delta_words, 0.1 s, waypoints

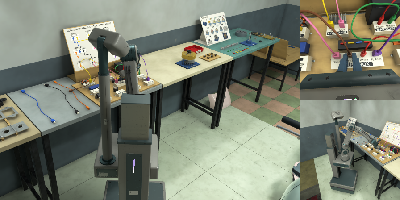R -167 905 1837, -43 75 50, 74 -2 67, 12. Base. Camera 1808, 2 50 86, 100 -4 0

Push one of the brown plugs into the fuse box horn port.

R down 9 tipnear 1 close 12 B500500500
